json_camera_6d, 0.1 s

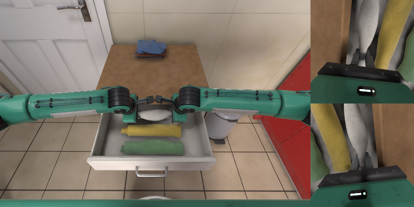R 77 48 696, -17 30 94, 1 -95 30, 17. L -80 48 694, 18 29 94, 0 96 -29, 18. Base. Head 0 50. Camera 1307, 0 -64 -77
{"right": {"position": [0.077, 0.048, 0.696], "rotation": [-0.985, -0.059, -0.161, 0.007, -0.952, 0.305], "gripper": 0.017}, "left": {"position": [-0.080, 0.048, 0.694], "rotation": [0.983, -0.055, -0.173, 0.002, 0.956, -0.294], "gripper": 0.018}, "base": [0.000, 0.000, 0.000], "head": [0.000, 0.873]}

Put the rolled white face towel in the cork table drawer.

{"right": {"position": [0.077, 0.051, 0.701], "rotation": [-0.985, -0.058, -0.162, 0.007, -0.955, 0.297], "gripper": 0.016}, "left": {"position": [-0.080, 0.052, 0.699], "rotation": [0.983, -0.053, -0.173, 0.002, 0.958, -0.287], "gripper": 0.018}, "base": [0.000, 0.000, 0.000], "head": [0.000, 0.873]}
